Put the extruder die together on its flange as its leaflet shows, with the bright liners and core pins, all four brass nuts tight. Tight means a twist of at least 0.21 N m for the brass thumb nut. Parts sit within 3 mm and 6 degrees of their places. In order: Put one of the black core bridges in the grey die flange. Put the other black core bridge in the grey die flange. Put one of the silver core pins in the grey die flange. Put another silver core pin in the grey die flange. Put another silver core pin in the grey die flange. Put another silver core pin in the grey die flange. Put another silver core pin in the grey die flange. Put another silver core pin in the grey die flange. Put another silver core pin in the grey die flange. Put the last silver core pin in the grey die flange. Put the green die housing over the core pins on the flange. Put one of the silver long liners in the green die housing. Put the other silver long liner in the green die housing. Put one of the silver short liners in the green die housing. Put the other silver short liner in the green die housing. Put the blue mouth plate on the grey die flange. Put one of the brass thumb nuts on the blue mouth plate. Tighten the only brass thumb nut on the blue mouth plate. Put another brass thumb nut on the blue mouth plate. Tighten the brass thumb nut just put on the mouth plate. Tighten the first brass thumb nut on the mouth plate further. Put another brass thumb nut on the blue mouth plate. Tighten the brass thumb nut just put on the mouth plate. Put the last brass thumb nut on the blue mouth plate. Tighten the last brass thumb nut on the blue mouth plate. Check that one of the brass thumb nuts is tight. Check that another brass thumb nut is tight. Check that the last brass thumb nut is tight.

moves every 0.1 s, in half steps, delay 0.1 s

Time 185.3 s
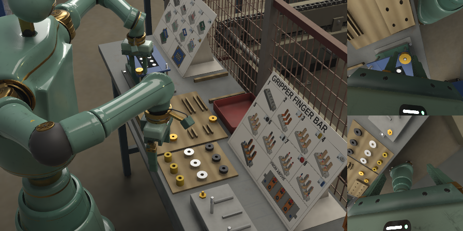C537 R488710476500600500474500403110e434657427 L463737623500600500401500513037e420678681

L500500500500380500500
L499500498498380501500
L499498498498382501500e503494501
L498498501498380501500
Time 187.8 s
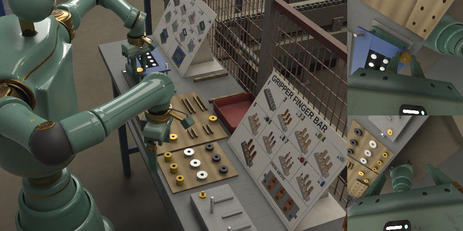C537 R488710476500600500474500403110e434657427 L463737624500600500413499451029e420678681

L499498498501622497500
L499498498501618497500
L499498498501620497500e503494501
L499498498501622497500
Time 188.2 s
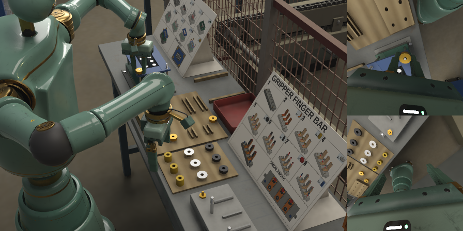C537 R488710476500600500474500403110e434657427 L463737624499600500407499537029e420679681

L499498498501620497500
L499500498499618498500
L497500499499620498500
L497500499501620497500
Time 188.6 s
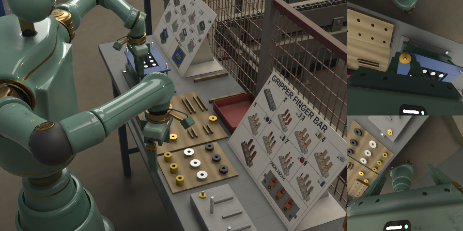C537 R488710476500600500474500403110e434657427 L463737624500600500469500595029e420678681

L497500499502622499500
L497500499502620499500
L497500499502622499500
L497498499502606499515
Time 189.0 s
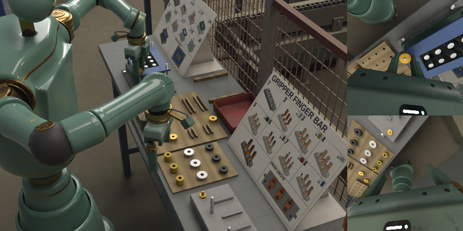C537 R488710476500600500474500403110e434657427 L463737623501600500554500584029e420679681

L497498499500522500508
L497498499500434500500
L500500500500388500500
L500500500498380501500
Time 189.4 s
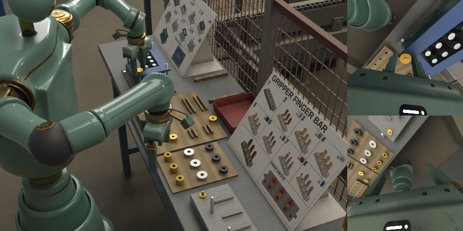C537 R488710476500600500474500403110e434657427 L463737623500600500552500585037e419679681

L500500500498380501500e503492501
L498500501498380501500
L500498500500380500500
L498500501499380503500
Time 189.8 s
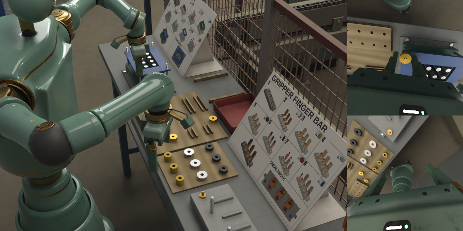C537 R488710476500600500474500403110e434657427 L463737623501600500467501594037e419678681

L500500500498382501500
L500498500498382501500
L498498501500380500500
L498498501499380503500
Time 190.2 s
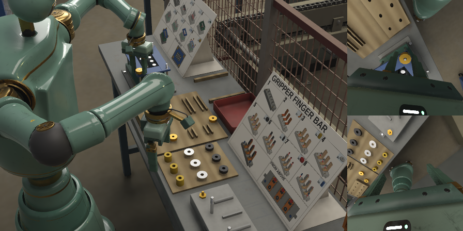C537 R488710476500600500474500403110e434657427 L463737623501600500406501535037e419678681

L500500500499378503500
L500500500498380501500
L500500500500380500500
L498498501498380501500
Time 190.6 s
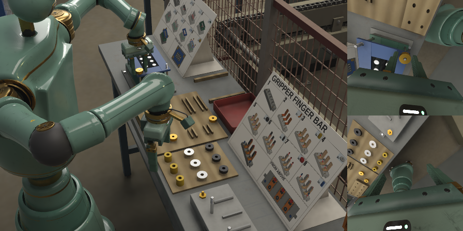C537 R488710476500600500474500403110e434657427 L463737623501600500413500450037e420678681

L497500499498380501500e501494502
L497500499498378501500
L500498500498382501500
L500498500498382501500
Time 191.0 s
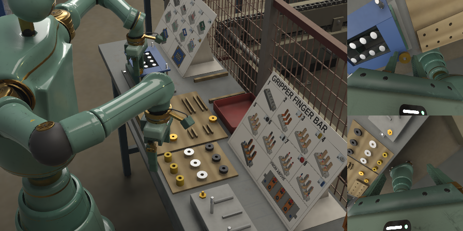C537 R488710476500600500474500403110e434657427 L463737623501600500484500401037e420678681

L500498500498380501500
L500500500498388501500
L500500500498428501500
hold
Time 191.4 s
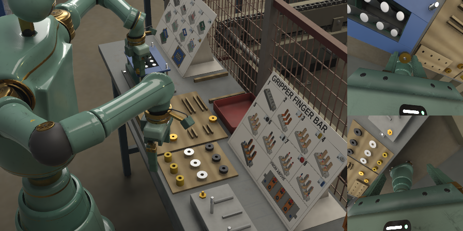C537 R488710476500600500474500403110e434657427 L463737623501600500560500420037e420678681

L498500501500496500500
hold
hold
L499498498500550500483
L499498498502598499500
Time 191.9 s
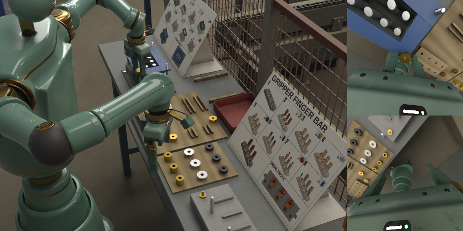C537 R488710476500600500474500403110e434657427 L463737623500600500564500423037e419678681

L500500500502618499500
L500500500502620499500
L499500498502622499500e503494501
L499500498502620499500
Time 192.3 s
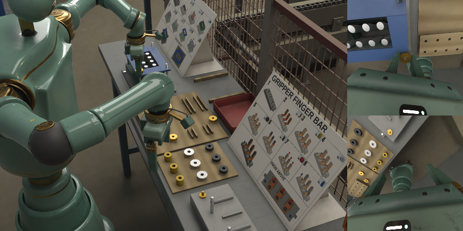C537 R488710476500600500474500403110e434657427 L463737624500600500492500400029e419678682

L499500498502620499500
L499500498501620497500
L499500498501620497500
L499500498501620497500
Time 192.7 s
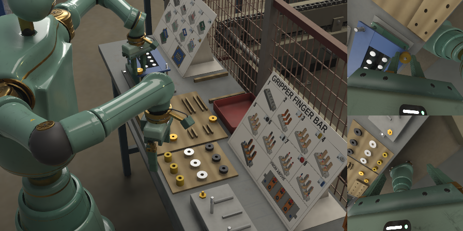C537 R488710476500600500474500403110e434657427 L463737624500600500418500443029e419678681

L499500498501618497500
L499500498501622497500
L499500496501620497500
L499500496501620497500
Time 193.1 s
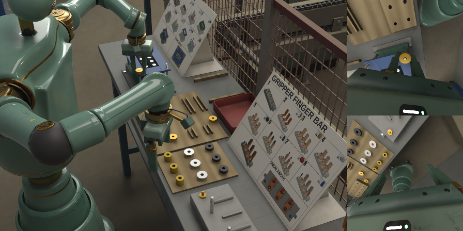C537 R488710476500600500474500403110e434657427 L463737624500600500404500527029e420678681

L499500496501620497500
L499500496501622497500
L497500499499620498500
L497500499500620500500
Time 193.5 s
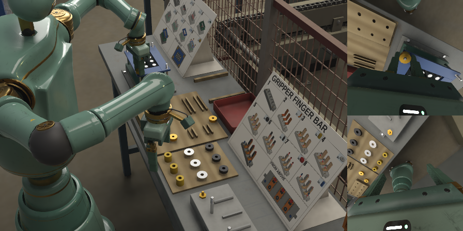C537 R488710476500600500474500403110e434657427 L463737624500600501460500592029e420679681

L497500499502620499500e501496502
L497500499502618499500
L497500499502620499500
L497500499502604499514
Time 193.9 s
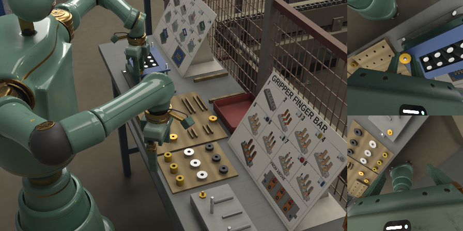C537 R488710476500600500474500403110e434657427 L463737623500600500545500589029e420679681

L497500499500522500508
L498498501500434500500
L500498500500388500500
L500500500500380500500
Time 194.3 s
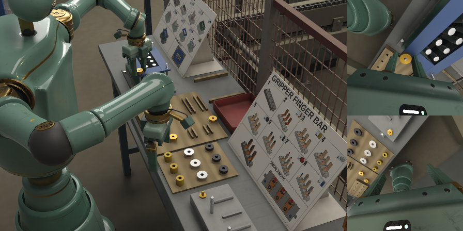C537 R488710476500600500474500403110e434657427 L463737623500600500561500579037e419679681

L500500500498380501500
L500498500498382501500
L500498500498380501500
L500500500500380500500e503494501
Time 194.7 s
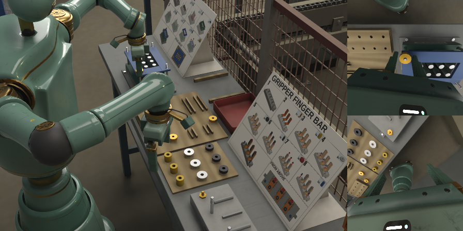C537 R488710476500600500474500403110e434657427 L463737623500600500478500598037e419679681

L498500501500380500500
L498498501498380501500
L498500501499380503500
L500500500499380503500
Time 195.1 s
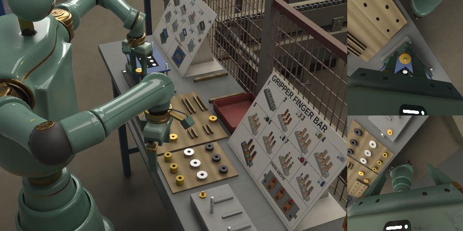C537 R488710476500600500474500403110e434657427 L463737623501600500411501545037e419678682

L499500498498382501500
L499498498498380501500
L498498501500380500500
L500498500500380500500
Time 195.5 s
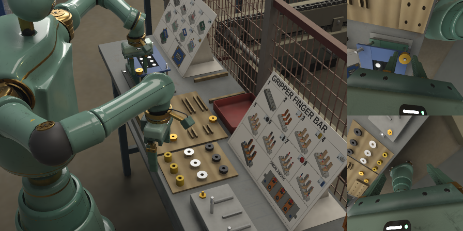C537 R488710476500600500474500403110e434657427 L463737623500600500408500461037e419678681

L500500500498380501500
L500500500498380501500
L498500501498380501500e503492501
L498498501498380501500
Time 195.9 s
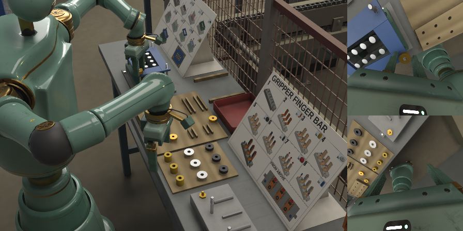C537 R488710476500600500474500403110e434657427 L463737623501600500462500408037e420678681

L500498500498380501500
L499500498498388501500
L499500498498428501500
L498498501498472501500
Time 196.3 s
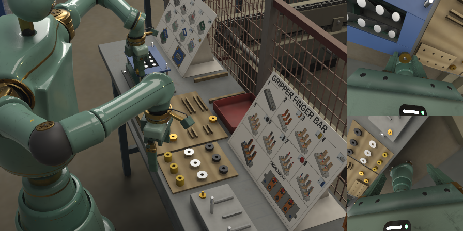C537 R488710476500600500474500403110e434657427 L463737623500600500554500416037e420677681

hold
L500500500
L500500500500508500483
L500500500502550499500
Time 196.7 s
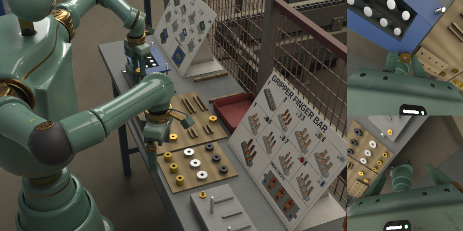C537 R488710476500600500474500403110e434657427 L463737623500600500564500423037e419678681

L499498498501594497500
L499498498501616497500
L499498498502620499500
L499498498502618499500
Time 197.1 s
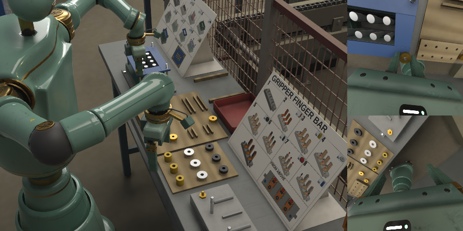C537 R488710476500600500474500403110e434657427 L463737624500600500513500401029e419678681

L499498498502620499500
L499498498502622499500
L499498498502622499500
L499498498501620497500
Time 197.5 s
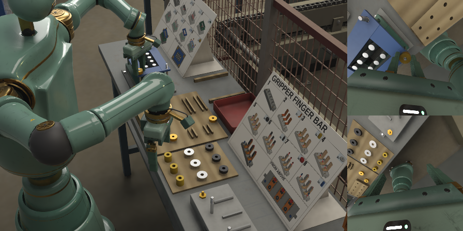C537 R488710476500600500474500403110e434657427 L463737624500600499432499427029e419678681

L499498498501620497500e503496501
L499500498501622497500
L499498498501620497500
L499500498501620497500
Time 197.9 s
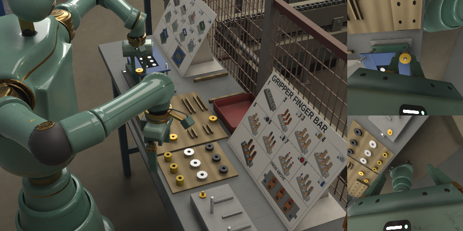C537 R488710476500600500474500403110e434657427 L463737624499600500400499495029e420678681

L499500498501622497500
L499500498501620497500
L499500498501620497500
L499500498499620498500
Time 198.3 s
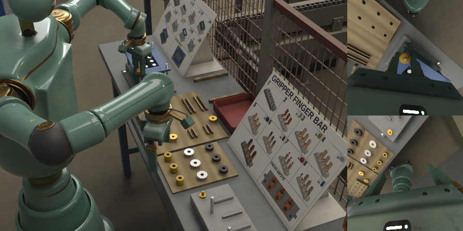C537 R488710476500600500474500403110e434657427 L463737624500600500441499580029e420679681

L497500499499620498500
L497500499499620498500
L497500499502620499500
L497500499502618499500e503496501
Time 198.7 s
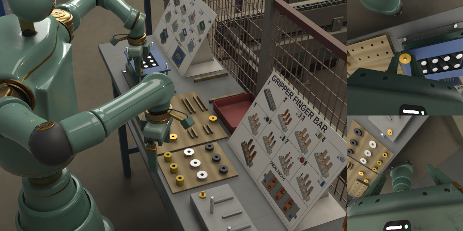C537 R488710476500600500474500403110e434657427 L463738623500600500525500597029e419679681

L497500499502604499515
L497498499500522500508
L500498500500436500500
L501498502500388500500
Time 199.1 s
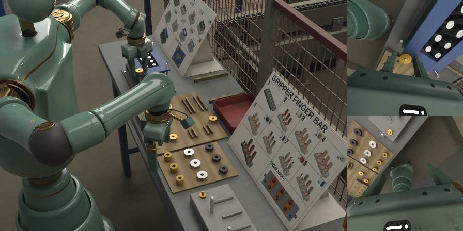C537 R488710476500600500474500403110e434657427 L463738623500600500575500566036e420679681

L500500500498380501500
L500500500498382501500
L498500501498378501500
L498500501500380500500
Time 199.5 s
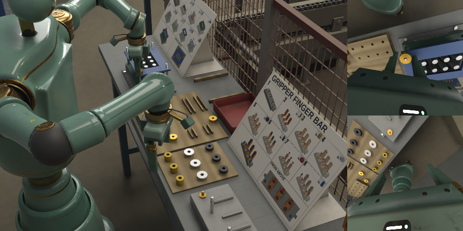C537 R488710476500600500474500403110e434657427 L463738623500600500500500600037e420679681

L500500500500380500500
L500498500498382501500e503492501
L500498500498380501500
L500498500498380501500
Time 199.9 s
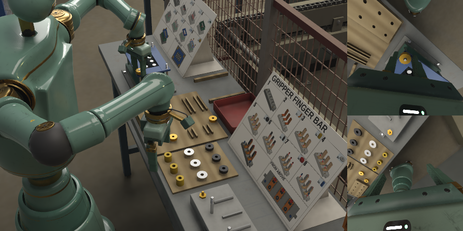C537 R488710476500600500474500403110e434657427 L463738623501600500423500564037e419678681

L497500499499380503500
L498500501499380503500
L500500500498380501500
L500500500498380501500
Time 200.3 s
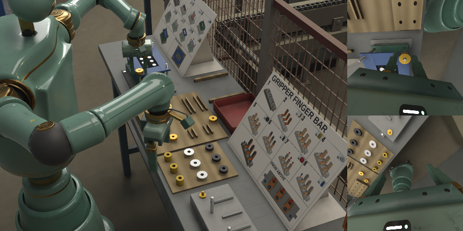C537 R488710476500600500474500403110e434657427 L463738623500600500402500482037e420678681

L497498499498380501500
L497498499498382501500
L500500500498382501500
L500500500499380503500
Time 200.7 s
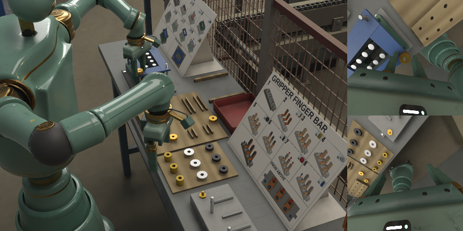C537 R488710476500600500474500403110e434657427 L463737623501600500451500413037e419678682

L500498500499378503500
L500498500498380501500
Re498500501 L498500501500388500500e500492500
L498500501500428500500
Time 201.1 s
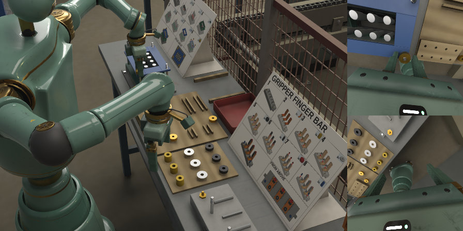C537 R488710476500600500474500403110e434657427 L463737623500600500526500403037e420678681

hold
hold
L500498500500500500500
hold
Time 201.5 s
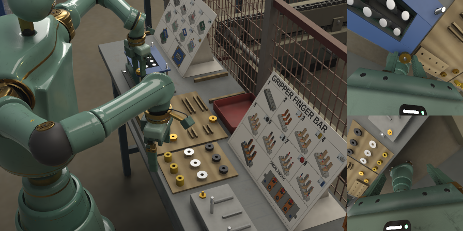C537 R488710476500600500474500403110e434657427 L463738623500600500564500423037e420677681

hold
L497500499500548500483
L497500499500596500500
L500500500502616499500
L502500499501614497500
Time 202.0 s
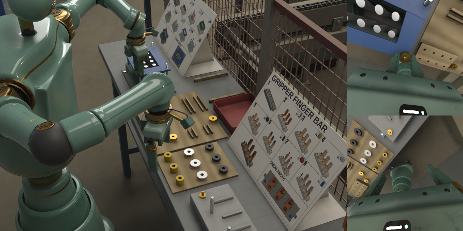C537 R488710476500600500474500403110e434657427 L463738623500600500535500406027e420678681

L502500499501618497500
L502500499502616499500
L501500497502616499504
L501500497501618497500
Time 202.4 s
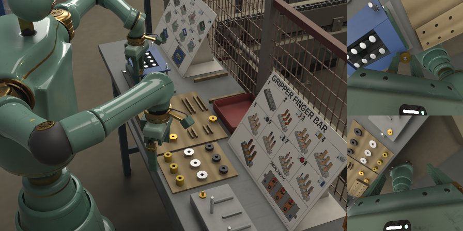C537 R488710476500600500474500403110e434657427 L463738624500600500453500412027e419678682

L501500497501618497500
L500500496501618497500
L500500496501616497500
L499500496501616497500
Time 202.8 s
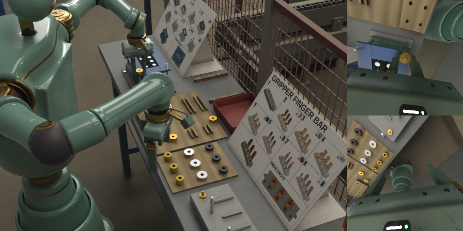C537 R488710476500600500474500403110e434657427 L463738624500600500402500478027e420679681

L499500496501618497500
L499500496501616497500e503496501
L499500496499616498500
L499500496499616498500
